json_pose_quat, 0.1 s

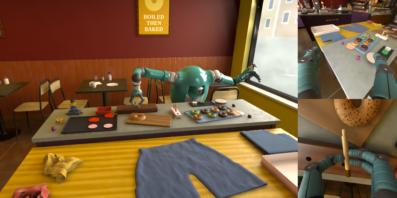R 397 -620 928, 1 1 -100, 19 -98 0, 7, tips 0 -14 129, 12 10 131, -12 10 130. L 341 435 1089, 72 -61 -32, -64 -77 1, 126, tips 0 75 145, 12 -74 147, -12 -74 147. Base. Camera 1901 -804 1514, -93 17 -33, 19 98 0
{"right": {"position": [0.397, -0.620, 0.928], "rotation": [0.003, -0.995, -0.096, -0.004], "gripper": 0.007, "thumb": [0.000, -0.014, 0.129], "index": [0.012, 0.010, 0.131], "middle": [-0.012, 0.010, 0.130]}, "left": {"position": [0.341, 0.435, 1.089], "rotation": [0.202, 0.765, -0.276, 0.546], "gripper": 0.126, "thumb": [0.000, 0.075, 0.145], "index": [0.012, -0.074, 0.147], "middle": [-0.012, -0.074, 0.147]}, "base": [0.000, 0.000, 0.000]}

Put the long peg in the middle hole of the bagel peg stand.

{"right": {"position": [0.397, -0.620, 0.932], "gripper": 0.000, "thumb": [0.000, -0.009, 0.127], "index": [0.012, 0.005, 0.129], "middle": [-0.012, 0.007, 0.129]}}
